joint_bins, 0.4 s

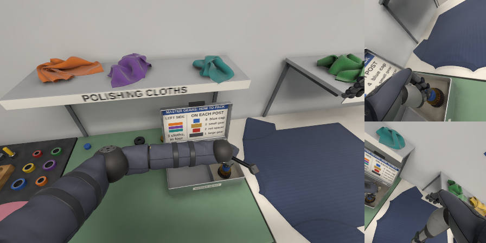R joints 28 89 9 114 89 -90 23, 427 -435 449, 0 0 -100, 100 0 0, 96, tips 15 -12 123, 21 106 124, 4 106 125, -13 107 122, -28 104 102. L joints 63 -3 -89 79 33 -62 54, 498 -190 94, 1 -1 -100, -81 59 -1, 0, tips 16 -43 123, 25 -51 125, 5 -48 124, -10 -42 60, -22 -41 54. Torso joints 762. Head 0 43. Camera 132 0 679, 73 0 -68, 0 -100 0

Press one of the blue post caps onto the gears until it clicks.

127 131 126 127 130 131 128 255 128 128 128 128 128 128 128 128 128 128 128 128 128 128 128 125 127 127 124 126 132 127 0 128 128 128 128 128 128 128 127 129 128 128 129 128 128 128 128 128 128
